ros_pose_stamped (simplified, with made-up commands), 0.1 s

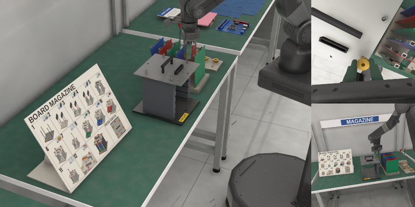R 378 374 1038, 0 0 -100, 71 -70 0, 27. Base. Camera -606 1736 1906, 54 -63 -55, -76 -65 0
pose: {position: {x: 0.3780, y: 0.3738, z: 1.0379}, orientation: {x: 0.922, y: 0.387, z: 0.000, w: 0.001}}
gripper: {position: 0.0272}
base: {forward: 0.0000, left: 0.0000, turn_left: 0.000}

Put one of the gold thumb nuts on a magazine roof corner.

pose: {position: {x: 0.3780, y: 0.3745, z: 1.0303}, orientation: {x: 0.922, y: 0.387, z: 0.000, w: 0.001}}
gripper: {position: 0.0223}
